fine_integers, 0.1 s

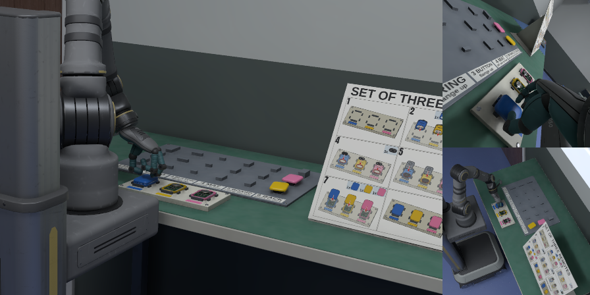R 321 32 21, 0 0 -100, 0 -100 0, 11, tips 14 23 91, 14 56 91, 5 37 62. Base. Camera -993 -824 503, 86 44 -25, 47 -88 6
32111,3228,2147,-31384,19,-41,1103,1423,2279,9065,1448,5610,9138,538,3674,6213,0,0,0

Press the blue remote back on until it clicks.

32012,3217,2039,-31358,23,9,1157,1400,2064,9040,1475,5358,9037,538,3676,6225,0,1,0
